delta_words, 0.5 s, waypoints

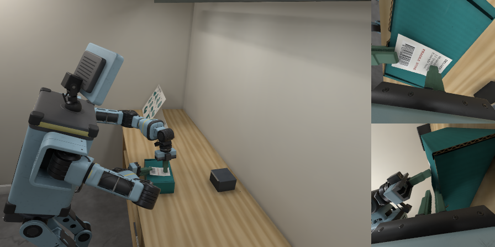R -116 813 1135, 81 11 58, -13 99 -2, 10. L -29 815 1152, 7 99 -15, 90 0 44, 0. Base. Camera 1754, 4 41 91, 99 -10 0

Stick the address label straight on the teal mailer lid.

R left 17 up 3 near 13 tipaway 0 open 1 L left 1 down 1 tipaway 0 open 1 B500500500
